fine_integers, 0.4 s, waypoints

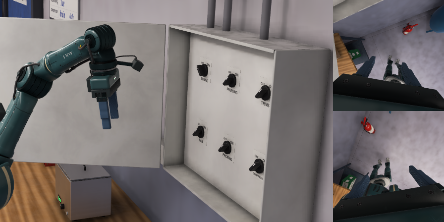R 386 -230 1501, 0 0 -100, 0 -100 0, 110. L 406 284 1491, 11 10 -99, 22 -97 -8, 71. Camera 1022 -952 1858, -34 91 -24, 93 36 4
38622,-22953,150096,-31405,5,-8,11000,40564,28445,149114,-30258,-3321,-1792,7148

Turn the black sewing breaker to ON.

38630,-22899,150121,-31414,2,-4,11000,44451,40814,148371,-26628,-9483,-7052,4548
